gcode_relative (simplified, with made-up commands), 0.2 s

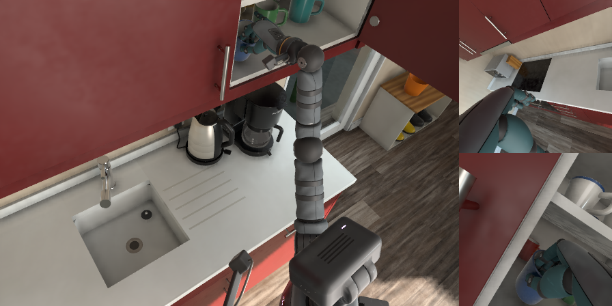R 353 -556 885, 51 -36 -78, 50 -62 61, 0, tips 20 44 123, 20 66 129, 5 52 120, -10 48 115, -36 121 88. L 370 185 827, 0 0 -100, -100 0 0, 96, tips 15 12 123, 21 -106 124, 4 -106 125, -13 -107 122, -28 -104 102. Camera 319 309 1484, 2 -63 -78, -98 -16 10

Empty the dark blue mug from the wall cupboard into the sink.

T1 G91 G1 X-34.7 Y23.9 Z-0.6 A-0.7 B-1.0 C5.2 S0.0
T1 M100 (thumb) -3.6 0.5 0.0
T1 M100 (ring) -0.2 -1.1 -0.8
T2 G91 G1 X-0.1 Y-1.3 Z0.1
